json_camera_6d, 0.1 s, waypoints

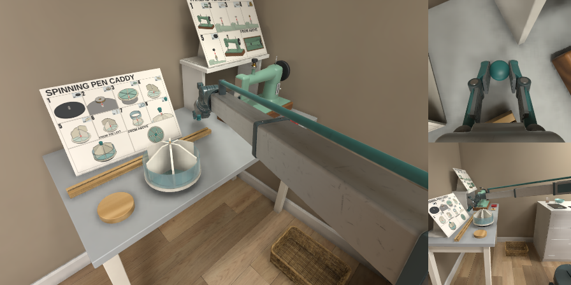R -71 -128 1051, -24 22 94, 94 -17 28, 27. Base. Camera 541, 2 -82 -56
{"arm": {"position": [-0.071, -0.128, 1.051], "rotation": [-0.222, -0.961, 0.166, 0.944, -0.169, 0.282], "gripper": 0.027}, "base": [0.000, 0.000, 0.000]}

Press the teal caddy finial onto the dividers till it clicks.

{"arm": {"position": [-0.079, -0.134, 0.901], "rotation": [-0.222, -0.961, 0.166, 0.944, -0.169, 0.282], "gripper": 0.001}, "base": [0.000, 0.000, 0.000]}
